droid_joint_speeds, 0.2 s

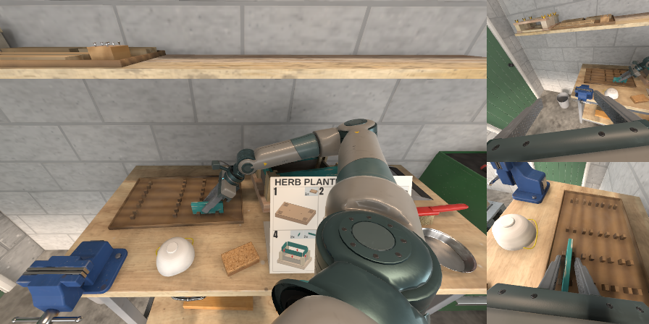R joints 78 79 -98 121 -102 36 -1, 548 -343 931, 44 43 -79, 70 -71 0, 34. L joints 115 85 -34 140 120 -92 -136, 332 328 1397, 76 -34 -55, -42 -91 -2, 128. Torso joints 746. Base. Head -49 35. Camera 111 -66 1489, 54 -62 -57, -75 -66 0

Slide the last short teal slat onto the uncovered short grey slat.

[0.00, -0.01, 0.00, -0.01, 0.01, 0.00, -0.01, 0.99, 0.00, 0.00, 0.00, 0.00, 0.00, 0.00, 0.00, 0.00, 0.000, 0.000, 0.000, 0.00, 0.00, 0.00]
